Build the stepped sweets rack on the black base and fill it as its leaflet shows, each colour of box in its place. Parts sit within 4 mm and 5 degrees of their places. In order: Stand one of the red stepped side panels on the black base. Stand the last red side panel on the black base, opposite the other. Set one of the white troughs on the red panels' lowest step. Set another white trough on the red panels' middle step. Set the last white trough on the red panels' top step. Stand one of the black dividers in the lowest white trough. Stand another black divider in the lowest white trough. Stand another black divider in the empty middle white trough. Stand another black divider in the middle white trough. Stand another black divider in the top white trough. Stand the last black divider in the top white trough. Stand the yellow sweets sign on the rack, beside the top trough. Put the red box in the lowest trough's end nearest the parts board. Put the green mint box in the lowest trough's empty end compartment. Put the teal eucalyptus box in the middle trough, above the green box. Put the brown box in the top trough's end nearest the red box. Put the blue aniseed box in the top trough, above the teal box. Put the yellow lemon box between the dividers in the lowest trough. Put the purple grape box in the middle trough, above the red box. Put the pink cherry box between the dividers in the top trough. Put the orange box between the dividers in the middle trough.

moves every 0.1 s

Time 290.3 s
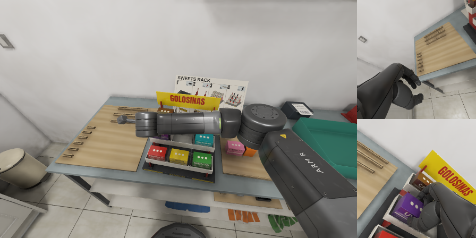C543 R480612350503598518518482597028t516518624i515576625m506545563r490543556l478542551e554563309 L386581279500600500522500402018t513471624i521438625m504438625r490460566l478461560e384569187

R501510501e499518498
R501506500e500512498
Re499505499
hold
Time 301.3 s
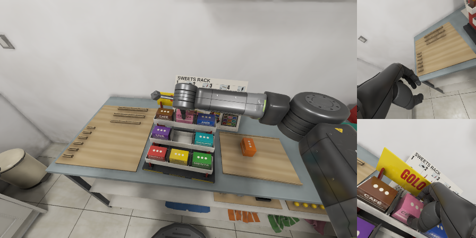C543 R508599365503598518519482597028t515517624i515575625m506545563r490543556l478541551e578553308 L386581279500600500522500402018t513471624i521438625m504438625r490460566l478461560e383569187

R501511501
R501508500
hold
hold
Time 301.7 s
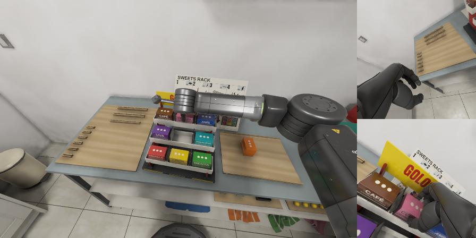C543 R508602365503598518518482597028t515517624i515575625m506545563r490543556l478541551e578554308 L386580279500600500522500402018t513471624i521438625m504438625r490460566l478461560e383569187

R501500501
hold
hold
R501500500t500513498i501488498
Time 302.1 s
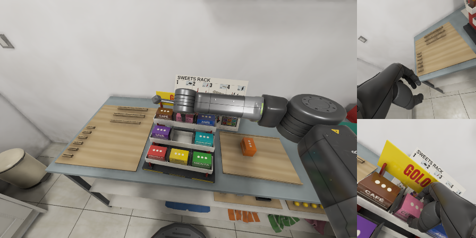C543 R508602365503598518519482597028t515517624i515575625m506545563r490543556l478541551e578554308 L386580279500600500522500402018t513471624i521438625m504438625r490460566l478461560e383569187

R501501500t501500500i500499500
R501500500t500499500i500501500
R501499500t500498500i500501500
R501494500t500498500i500501500
R501489500t500497500i500502500
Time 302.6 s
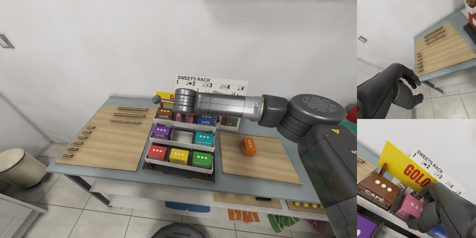C543 R508601365503598518518482597032t515515625i515578625m506545563r490543556l478541551e578554308 L386580279500600500522500402018t513471624i521438625m504438625r490460566l478461560e383569187

R501483498t500497500i500504500
R501479496t500497500i500503500m500500501
R500476494t500499500m500499505r500499502l500499504
R500476492m500500506r500498506l500499503e500484499
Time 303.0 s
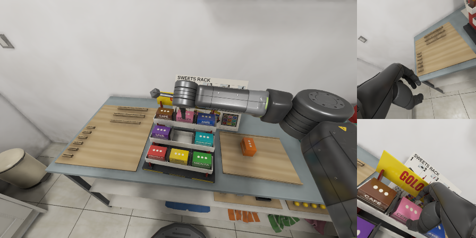C543 R507594364502598518518482597036t515512625i515581625m506544565r490543556l478541552e578551307 L386580279500600500522500402018t513471624i521438625m504438625r490460566l478461560e383569187

R500476487m500500506r500498504l501498506
R502479483500499500500m500500506r500498506l501499504
R513486483500494500500m500499505r500499505l500500503
R525494486500487500500l500500502
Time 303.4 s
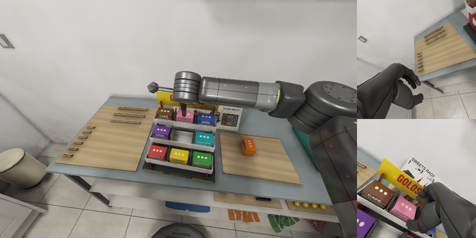C543 R509586358502598519516481597036t515512625i515581625m506544573r490540564l478539558e582546306 L386580279500600500522500402018t513471624i521438625m504438625r490460566l478461560e384569187

R535501491500483500500r500500502
R537506495500481500500r500500501
R537508498500480500500r500500501l501500501e549508473
R536508498500480500500e546506470
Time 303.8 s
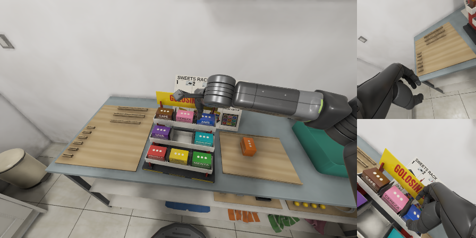C543 R522587355498598519491481598036t515512625i515581625m506543574r490540566l479539559e601549298 L386580279500600500522500402018t513471624i521438625m504438625r490460566l478461560e383569187

R536507498500480500500
R536508497500480501500
R537509498500480501500
R537509498500480501500
